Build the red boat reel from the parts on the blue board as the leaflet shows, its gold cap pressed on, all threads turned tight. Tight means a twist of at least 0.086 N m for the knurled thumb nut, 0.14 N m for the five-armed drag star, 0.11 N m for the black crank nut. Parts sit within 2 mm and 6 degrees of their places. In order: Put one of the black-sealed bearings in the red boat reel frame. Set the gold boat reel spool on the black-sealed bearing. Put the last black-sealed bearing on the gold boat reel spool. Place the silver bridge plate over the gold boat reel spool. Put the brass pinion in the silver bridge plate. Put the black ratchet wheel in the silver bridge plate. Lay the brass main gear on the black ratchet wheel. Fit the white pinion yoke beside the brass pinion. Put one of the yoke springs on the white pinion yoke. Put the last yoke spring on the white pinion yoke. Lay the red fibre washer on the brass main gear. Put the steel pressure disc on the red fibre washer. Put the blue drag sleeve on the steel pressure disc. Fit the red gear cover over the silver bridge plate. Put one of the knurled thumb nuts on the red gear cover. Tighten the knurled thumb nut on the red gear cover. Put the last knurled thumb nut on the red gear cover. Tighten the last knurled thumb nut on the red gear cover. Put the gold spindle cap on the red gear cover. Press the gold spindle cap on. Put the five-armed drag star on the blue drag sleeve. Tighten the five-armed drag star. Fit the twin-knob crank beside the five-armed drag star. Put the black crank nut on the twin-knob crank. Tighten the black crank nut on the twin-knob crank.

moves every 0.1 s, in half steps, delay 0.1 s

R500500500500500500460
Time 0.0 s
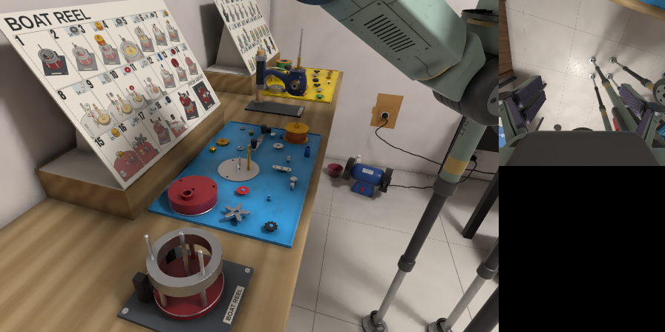C533 R572513298500600500507500600120e519492359

R490500513500502500460
R477500535500502500460
R460502560500504500460
R448502578500504500460e482522591
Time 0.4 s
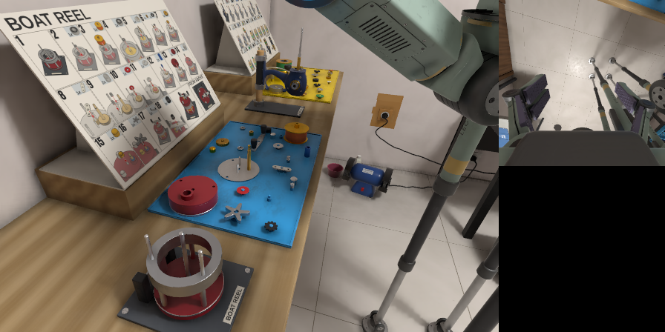C533 R569513303500600500508500600105e517493362

R444502585500506500460e493512616
R442500589502506501460e508504630
R442502589502506501460e523502636
R441502590503506499460e535502638
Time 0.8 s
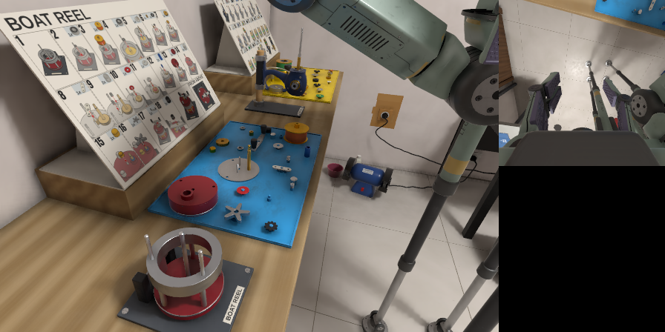C533 R557514322500600499512501599069e515497386

R442500589503506499464e548500632
R442500589502506501500e562498628
R443502587502506501500e572498618
R442502589500506500500e582498610
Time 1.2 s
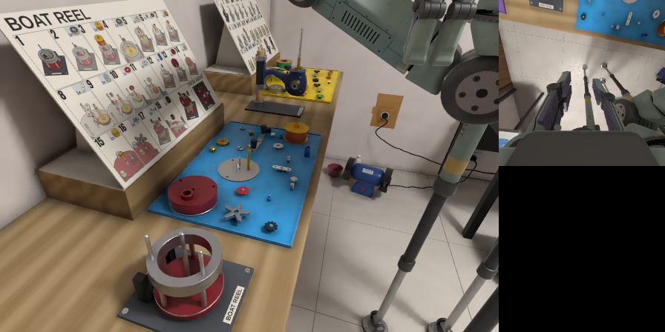C533 R543514343500600500517500599029e529497421

R442502589500506500500e584500598
R442504589502506501500e584500582
R442504589e583500569
R441504586502504501500e575498553
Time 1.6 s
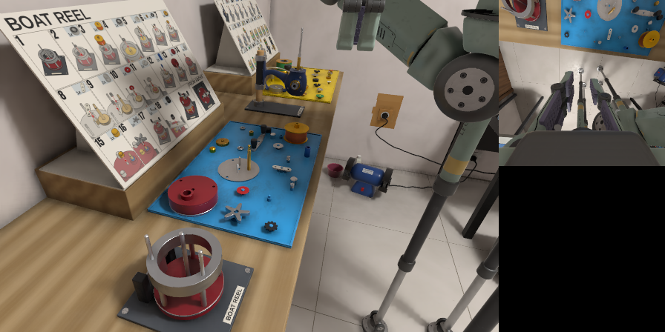C533 R532515360501600500521500598029e543498436

R442510584502506501500e566504545
R443520582501506503500e554514538
R449540577501506503500e556512535
R457564563502504501500e565498528
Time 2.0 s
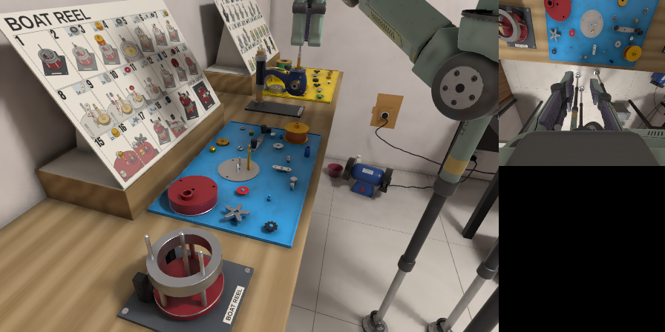C533 R519518379500600499524501597029e558500447

R462580554502504501500e557506526
R464582551e532530525
R464586551501504503500e529528522
R465588552e531520518
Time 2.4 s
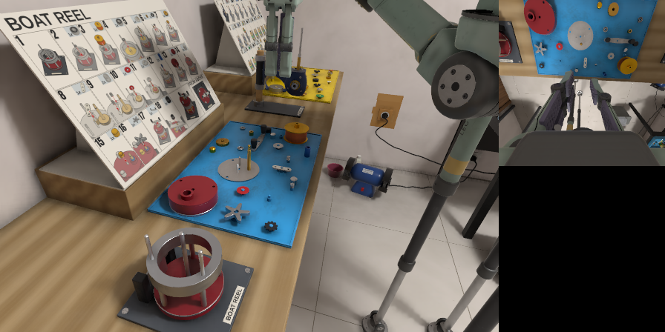C533 R511535391501600500527500596029e568503453

R467584553502504501500e519532518
R465586552500504500500e508544518
R464586551
R464584551501504503500
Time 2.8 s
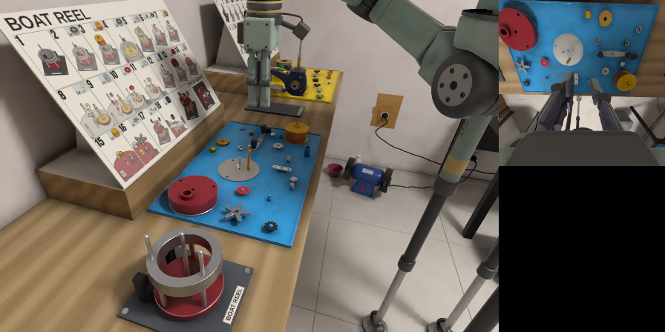C533 R503557404501600500530500595029e573513458

R465584549501504503500
R466584550502504501500
R470570543
R476554533
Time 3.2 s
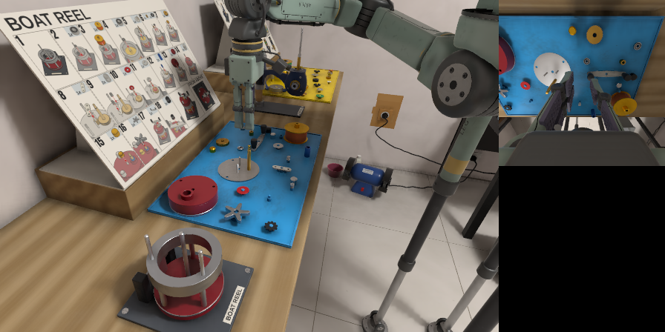C533 R497572413501600500532500595029e573520460

R484532519
hold
R500500500499502502500
hold
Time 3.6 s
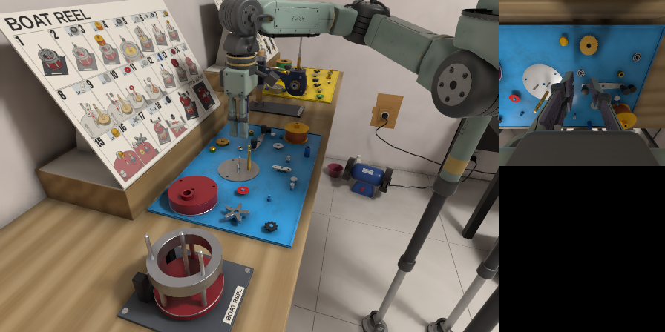C533 R494578417500600500532500595029e573525460

R500500500
R496508500
R493522500
R496534500
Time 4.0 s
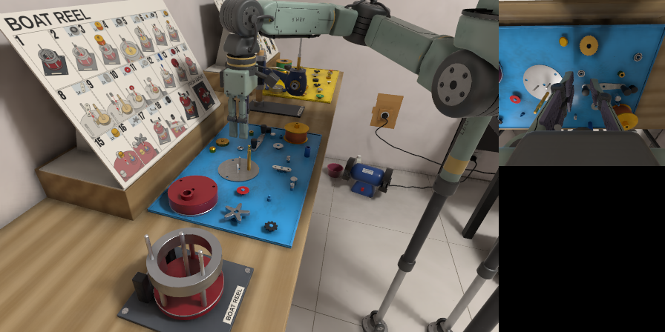C533 R494579417500600500533500594029e573525461

R497542501
R500542500
R500534500
R500520500
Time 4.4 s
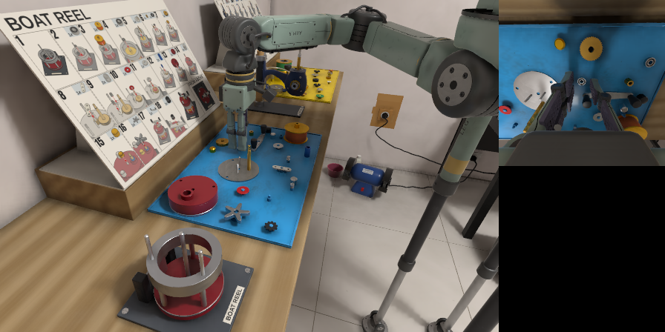C533 R493588417500600500533500594029e572529461

hold
hold
R500500500500500500472
hold
hold
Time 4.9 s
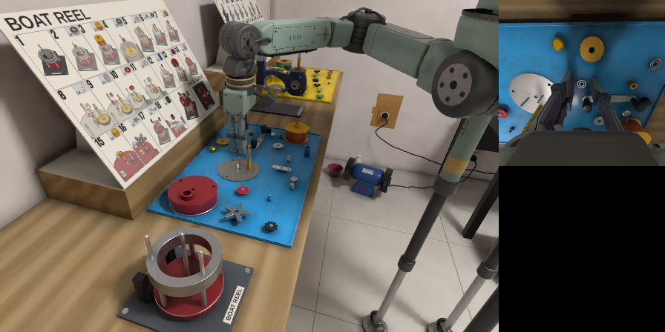C533 R493590417500600500533500594029e572530461

hold
hold
hold
hold
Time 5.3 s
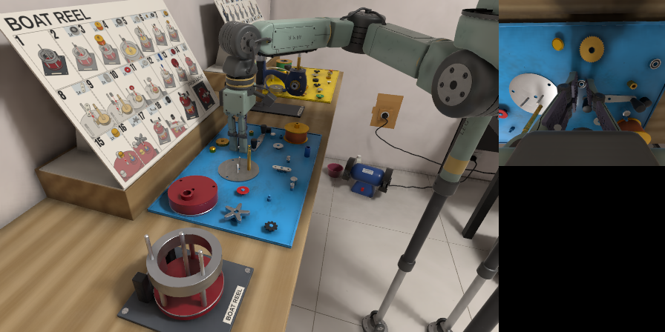C533 R493590417500600500533500594014e572530461

hold
hold
hold
R500474500
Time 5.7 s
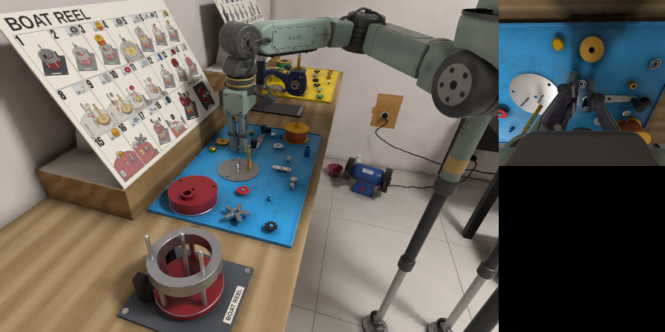C533 R493590417500600500533500594014e572530461

R500446500
R500426493
R497418482
R494424459
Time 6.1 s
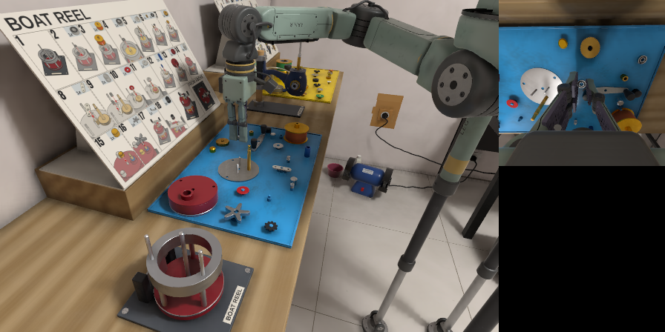C533 R493577416500600500533500594014e571523460

R491436437
R487452419
R484468408
R482480399500500500500
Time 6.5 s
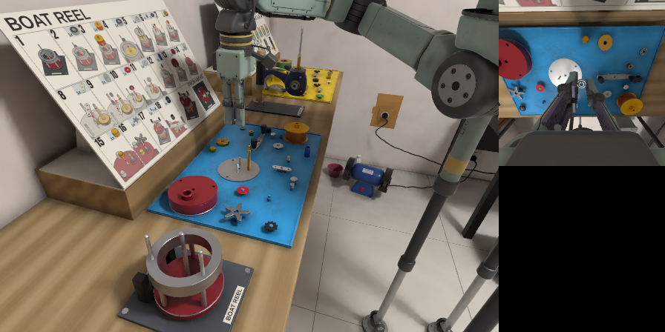C533 R491565404500600500533500594014e564517456

R485486399
R485486399
R483484398
R483484398
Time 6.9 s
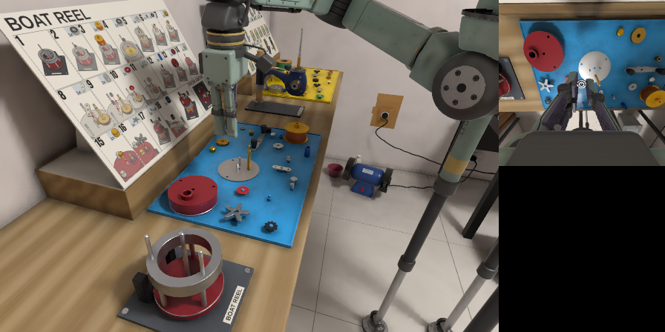C533 R487561379500600500533500594014e545511444

R483486398
R484486400
R483486398
R482486399
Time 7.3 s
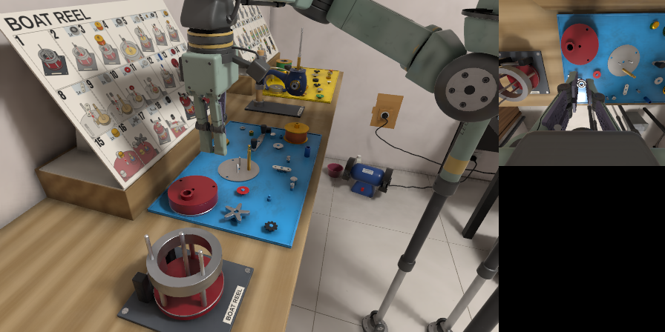C533 R484558360500600500533500594014e534508434

R484484400
R485484399
R483486398
R483494402
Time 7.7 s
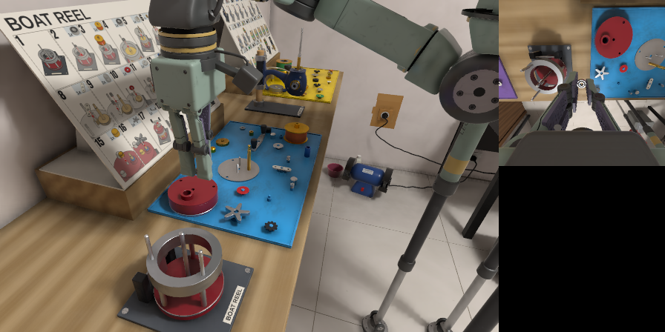C533 R480555337500600500533499594014e523505416

R484504408
R489520431e478504443
R494530459e488506470
R496520484
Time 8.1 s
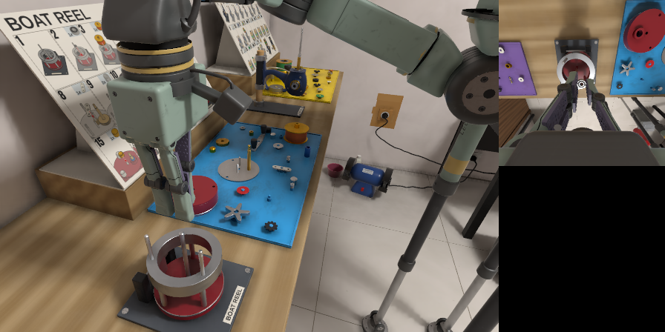C533 R477556318500600501533499594014e515505400

hold
R502500501
R502500501
hold
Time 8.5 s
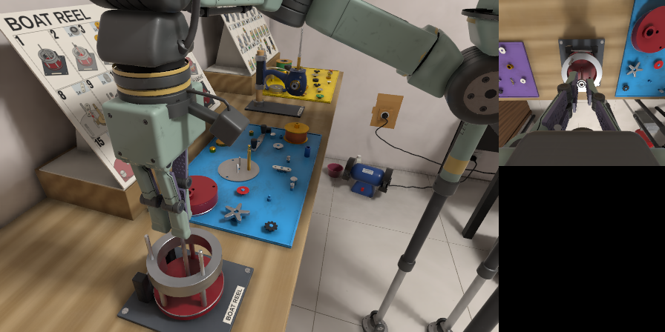C533 R477558316500600500533500594014e515505398

R503502499
R505504499
hold
R502502501
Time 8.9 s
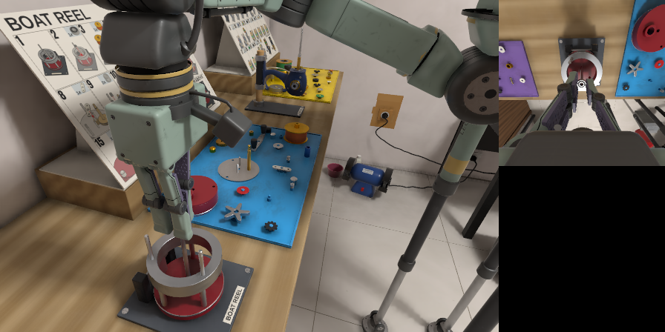C533 R478559316500600500533500594014e515505398

hold
hold
R500504500
R498510499
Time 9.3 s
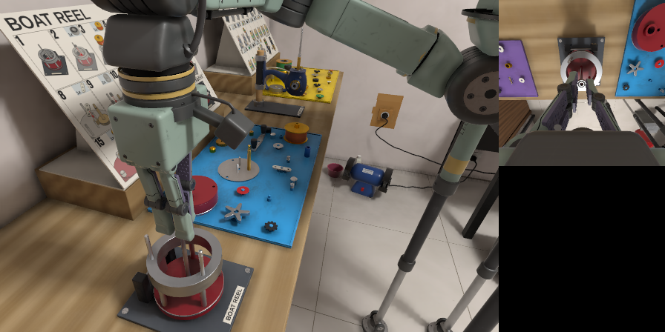C533 R478559316500600500533500594014e515505399

R498516499
R500520500
R500534500
R500550500
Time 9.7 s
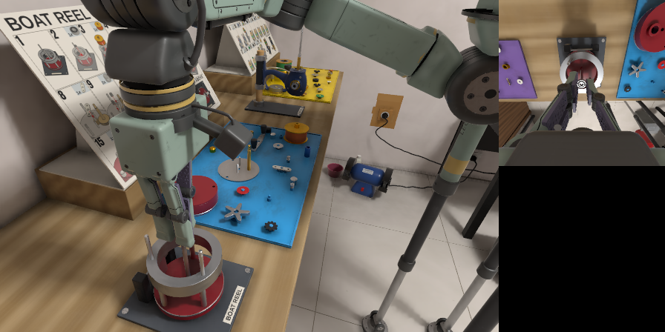C533 R478562316500600500533500594014e514507399

R500560500
R500562500
R500562500
R500558500
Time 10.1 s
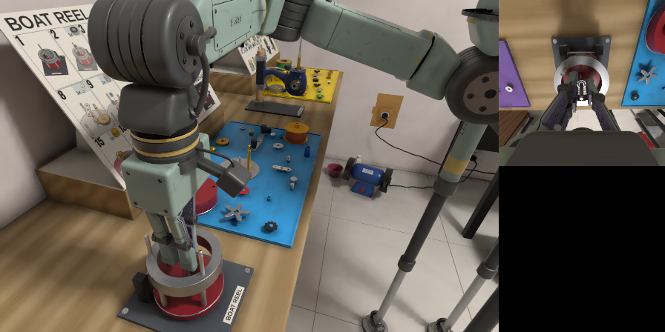C533 R478574316500600500533500594014e513512400

R500544500
R500530500
R502514501
hold
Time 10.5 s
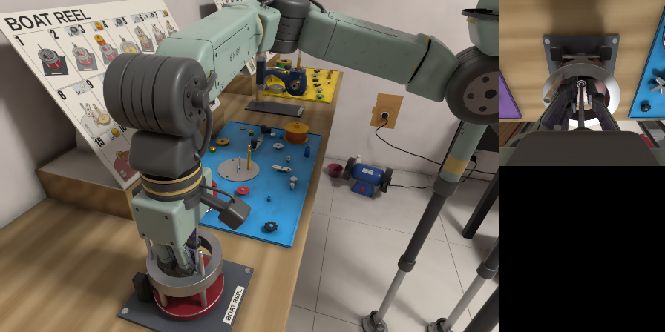C533 R478584316500600500533500594014e511517400

R500500500
hold
R500500500500500500510
R500500500500500500505
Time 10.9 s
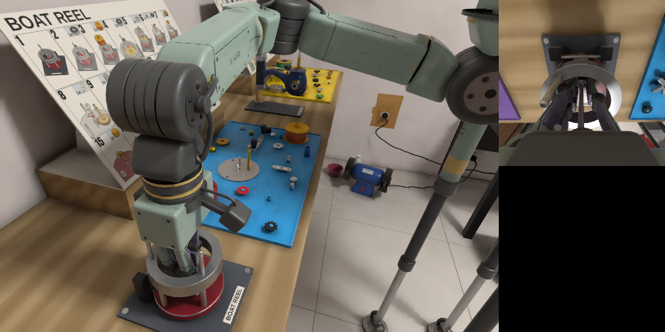C533 R478585316500600500533500594014e511517400

hold
hold
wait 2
R500472500
R500442500
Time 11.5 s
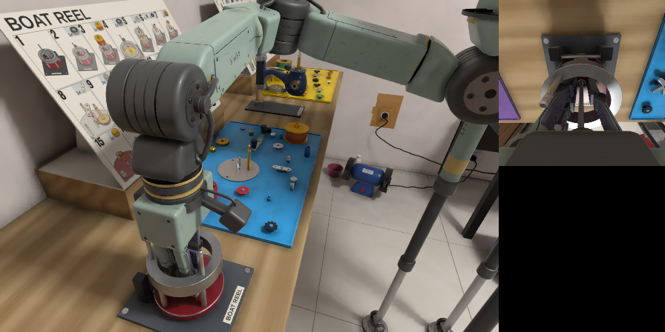C533 R478585316500600500533500594019e511517400

R500418500
R500408500
R501404503
R503406506
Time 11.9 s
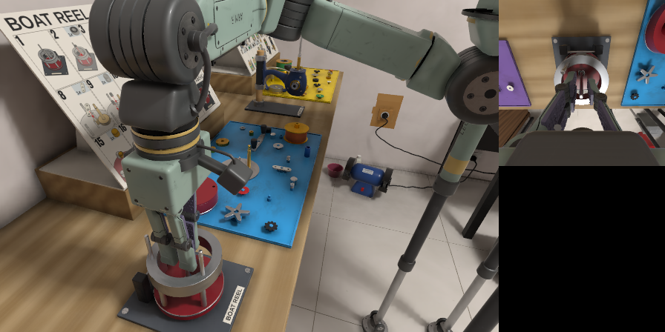C533 R478569316500600500533500594019e513510400

R511416525
R521430547
R534460573
R542490591501500498508
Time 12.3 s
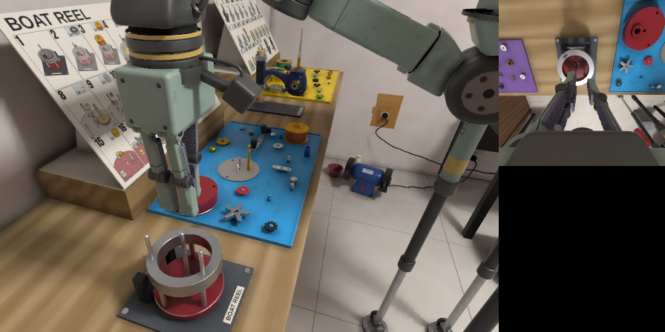C533 R481549323499600500533500594019e520501408

R544512600
R546522601
R547526599
R546526601e569516589
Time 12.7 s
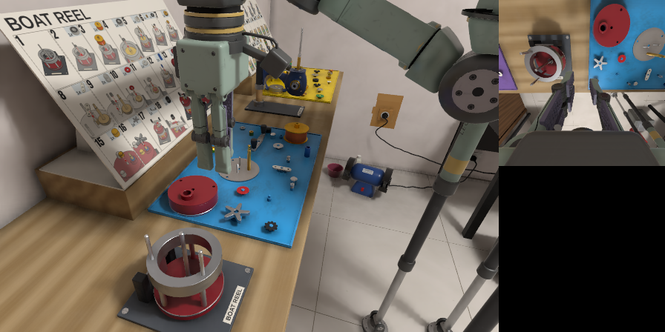C533 R491552345500600500533500594027e531504428

R545524598501498498500
R546524601
R545524598
R547526599
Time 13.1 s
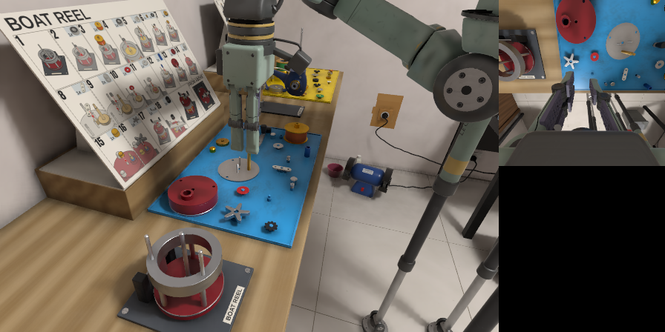C533 R499556363499600500532500595027e544507441

R545524598
R544524600
R546524601
R547524599e610528541
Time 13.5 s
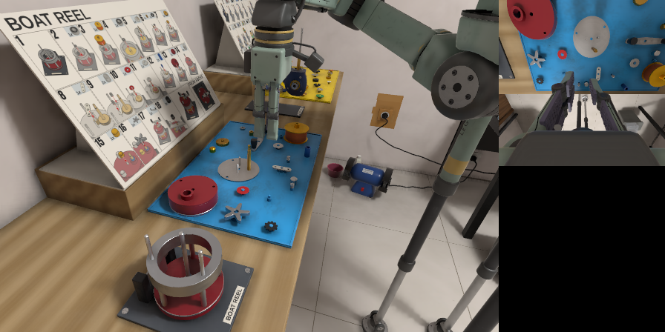C533 R509561385500600500532500595027e564515455

R545522598e618502527
R545522598e619502518
R545522598e609522512
R543524597e600536507
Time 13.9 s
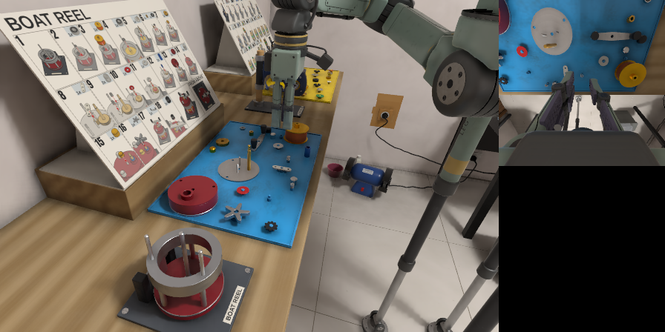C533 R520567409500600500532500595027e595521463

R542528594e600518498
R539532588500498500500e595496488
R530534568
R521532547
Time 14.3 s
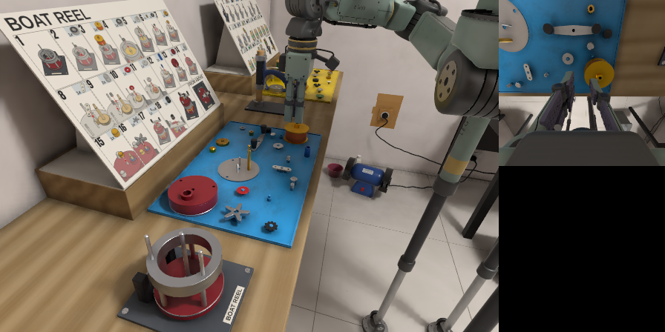C533 R528572426500600499532501595027e611523462

R510520522
hold
hold
hold
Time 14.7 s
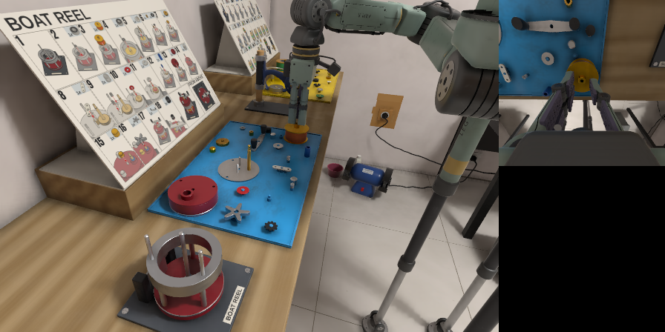C533 R531577433500600500532501595027e617526461

R499510502
R498518503
R497520501
R497518501
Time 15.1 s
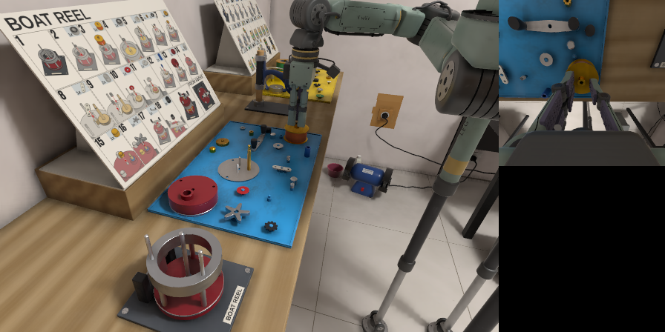C533 R531579433500600500532500595027e617527461

hold
hold
hold
R500500500500500500473
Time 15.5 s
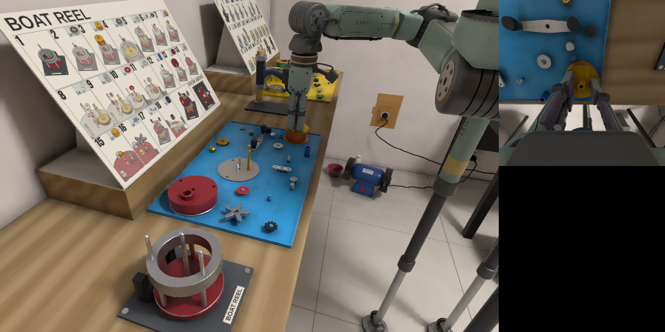C533 R531581433500600500532500595027e617528461

hold
hold
hold
hold
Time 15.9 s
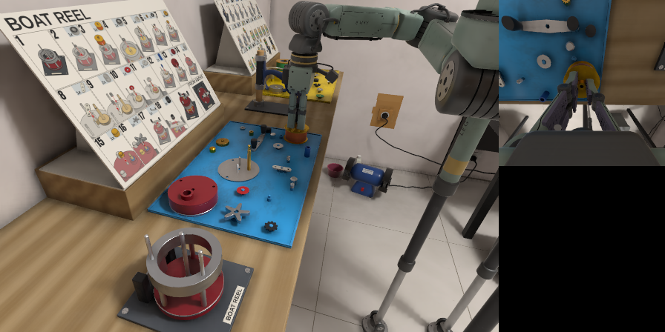C533 R531581433500600500532500595013e617528461

hold
hold
hold
hold
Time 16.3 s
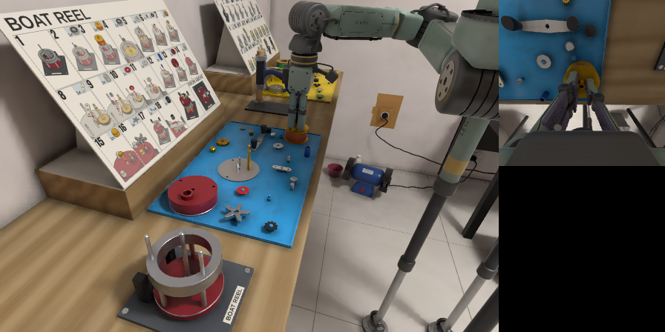C533 R531581433500600500532500595013e617528461

hold
R499472497
R496442491
R489426475
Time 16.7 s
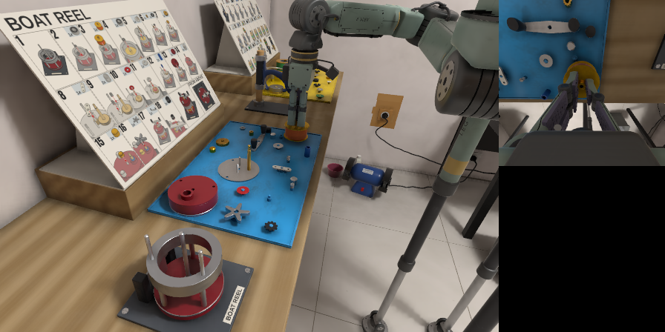C533 R531577433500600500532500595012e617527461

R480424456
R469438431
R460458414
R456472405e411452494
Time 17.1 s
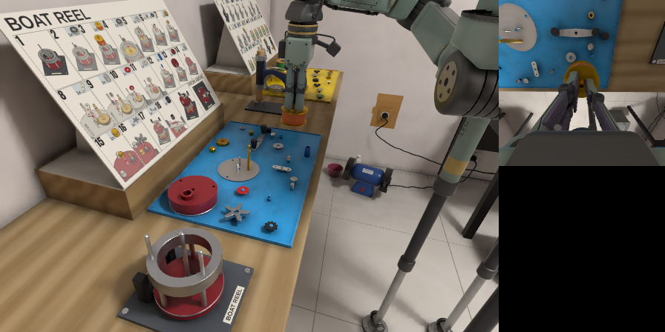C533 R525563421500600500532500595012e608517461

R455478402
R455482398
R454484399
R453482398
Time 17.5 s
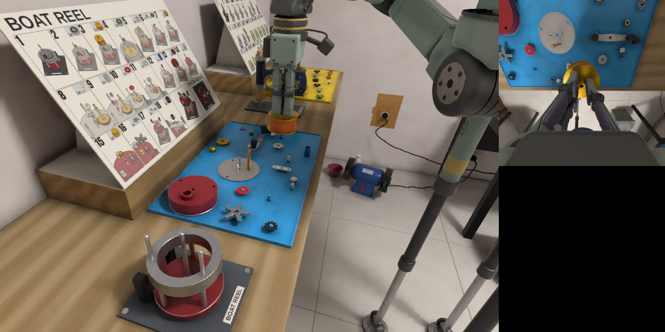C533 R516558400500600500532500595012e587507459

R453482401e390490466
R455482402e390496459
R453484401e395492450
R455482402e393504442
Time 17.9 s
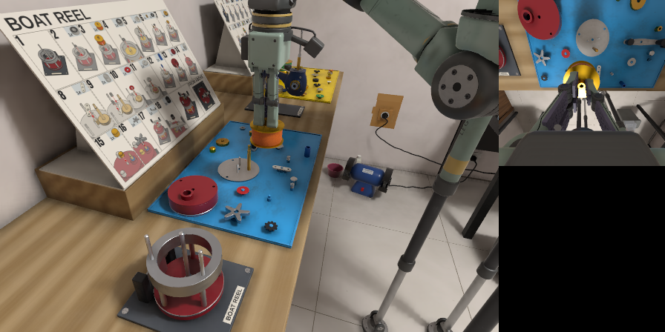C533 R506554378501600500532500595012e563503451

R455482402e400504437
R455484402
R454482399
R455482402
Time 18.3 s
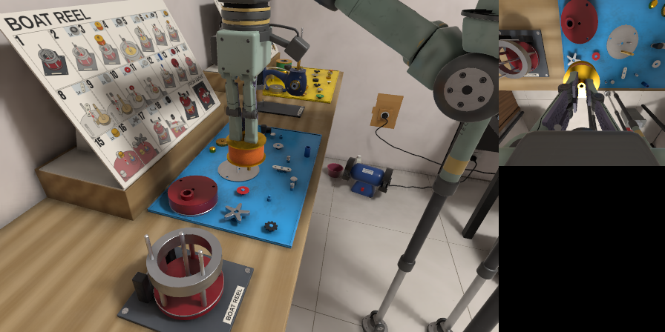C533 R496550356501600500532500595012e541501437

R453482401e423510414
R455482402e428516412
R455484402e443500407
R455492402e453496406
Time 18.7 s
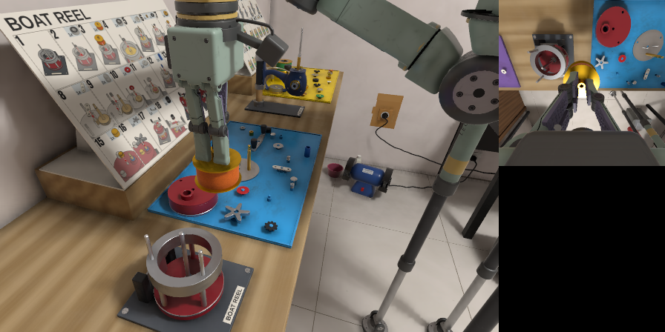C533 R486546335501600500532500595012e525502418

R458506409
R468522435
R479530460
R488522484
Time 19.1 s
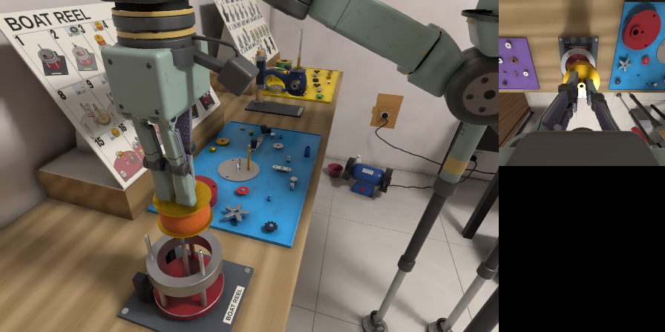C533 R478549317501600500532500595012e516502399

hold
R501500503
hold
R500502500
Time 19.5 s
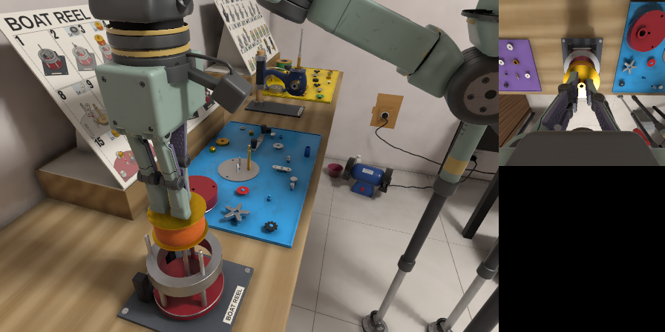C533 R478551316500600500532500595012e515503398

R500506500
R500510500
R500514500
R500520500
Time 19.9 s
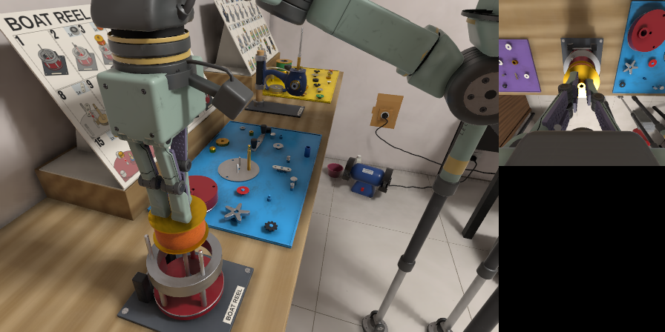C533 R478552316500600500532500595012e515504398

R500534500
R500548500
R500554500
R500556500
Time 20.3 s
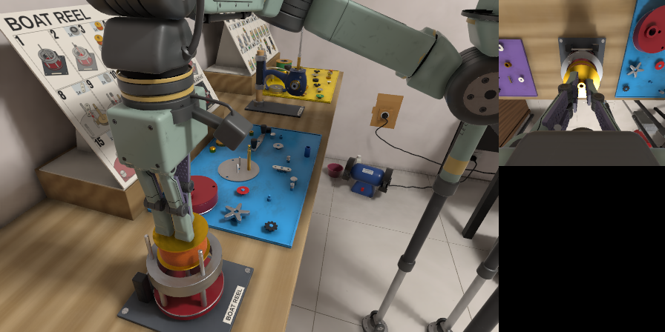C533 R478561316500600500532500595012e514507399

R500554500
R499550502
R500538500
R500524500
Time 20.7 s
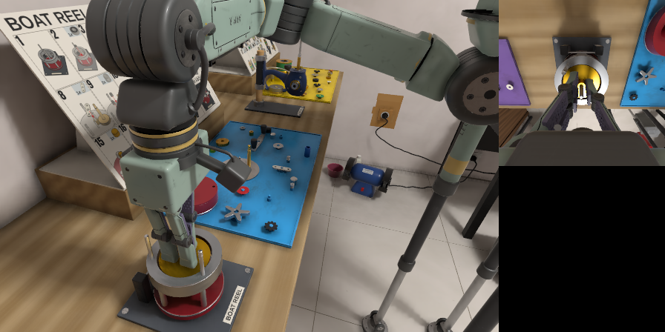C533 R478572316500600500532500595012e512513400

R500512500
hold
R500500500
hold
R500500500500500500510
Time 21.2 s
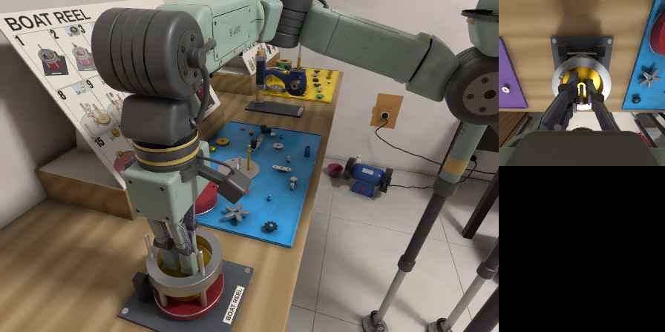C533 R478575316500600500532500595012e512515400

R500500500500500500505
hold
hold
hold
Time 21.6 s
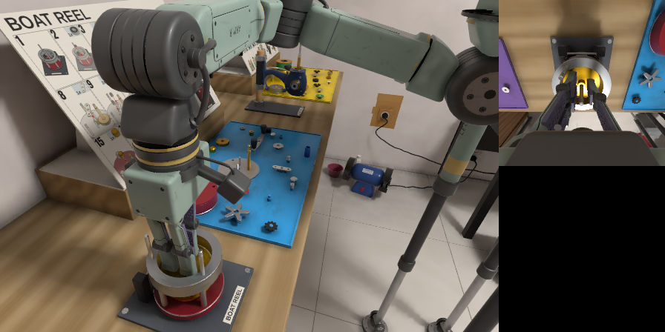C533 R478575316500600500532500595017e512515400

hold
R500472500
R500444500
R502424501
R501414505
